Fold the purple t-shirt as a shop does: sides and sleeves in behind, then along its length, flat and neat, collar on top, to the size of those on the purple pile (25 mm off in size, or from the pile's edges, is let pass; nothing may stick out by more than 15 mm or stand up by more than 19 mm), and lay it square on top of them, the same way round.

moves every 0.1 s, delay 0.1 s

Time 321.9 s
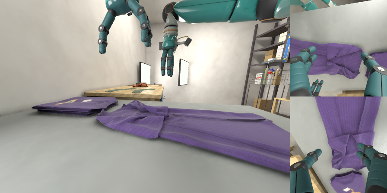C510 R526493361500600500457500410091t500447646i512554647m488555647e588450322 L485477317501599485407507536115t500567645i512435646m488435647e439430267 E472510

R500504498500509500500i500496500e502497498
R500505498500511500500t500502500i500496500m500497500
R500506497500513500500t500503500i500496500m500497500
R500508496500515500500i500496500m500497500
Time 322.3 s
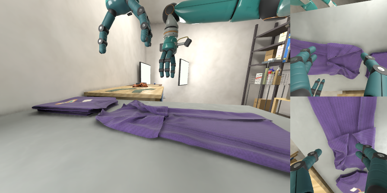C510 R526495360500600500443499418086t500448646i512549647m488552647e588449322 L485477317501599485407507536115t500567645i512435646m488435647e439430268 E472510

R500509496500515500500t500503500i500495500m500496500
R500510496500516500500
R500510496500516500500t500503500i500495500m500496500
R500510497500516500500m500496500
